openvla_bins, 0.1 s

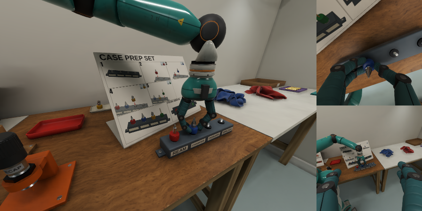R 298 -129 -190, -19 -3 98, 98 -4 19, 126, tips 0 -75 146, 12 74 147, -12 74 147. L 107 63 320, 0 93 38, 100 -1 1, 17, tips 0 18 145, 12 -15 146, -12 -17 146. Head 41 22. Camera 238, 0 -92 -38

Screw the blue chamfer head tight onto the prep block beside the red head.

128 128 128 128 128 128 255 128 128 128 128 128 128 128 128 128 128 128 128 130 167 144 4 128 128 128 128 128 128 128 127 128 128 128
